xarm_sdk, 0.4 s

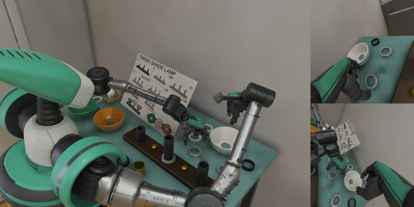R 540 -334 271, 10 10 -99, 70 70 14, 15, tips 15 26 124, 16 68 126, 7 44 74, -10 40 66, -21 39 59. L 536 -197 71, -1 -1 -100, -86 51 0, 45, tips 15 -6 124, 15 -88 125, 6 -43 74, -10 -40 66, -21 -39 60. Base. Camera -140 -652 823, 57 59 -57, 71 -70 -1
right.set_servo_cartesian([539.8, -333.5, 271.0, 171.7, -0.2, 135.2])
right.set_gripper_position(129)
right.move_thumb(14.7, 26.0, 124.1)
right.move_index(15.5, 67.7, 125.7)
right.move_middle(6.5, 43.6, 73.9)
right.move_ring(-9.7, 39.9, 65.9)
right.move_little(-21.1, 38.8, 59.2)
left.set_servo_cartesian([536.5, -197.3, 71.1, 179.7, -1.0, -120.3])
left.set_gripper_position(396)
left.move_thumb(15.1, -5.8, 124.2)
left.move_index(15.4, -87.9, 125.5)
left.move_middle(5.9, -43.2, 73.9)
left.move_ring(-9.5, -40.4, 66.1)
left.move_little(-21.5, -38.8, 59.8)
base.move(0.0, 0.0, 0.0)

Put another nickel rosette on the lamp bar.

right.set_servo_cartesian([539.7, -333.5, 271.0, 171.6, -0.2, 135.2])
right.set_gripper_position(132)
right.move_thumb(14.6, 26.1, 124.1)
right.move_index(15.9, 68.0, 125.7)
right.move_middle(6.5, 43.6, 74.0)
right.move_ring(-9.8, 40.5, 65.7)
right.move_little(-21.6, 38.8, 59.2)
left.set_servo_cartesian([540.7, -198.8, 54.0, 180.2, 0.2, -119.7])
left.set_gripper_position(392)
left.move_thumb(15.1, -6.3, 124.1)
left.move_index(15.4, -87.3, 125.4)
left.move_middle(5.9, -43.2, 73.6)
left.move_ring(-9.5, -40.4, 65.7)
left.move_little(-21.2, -38.8, 59.2)
base.move(0.0, 0.1, 0.0)
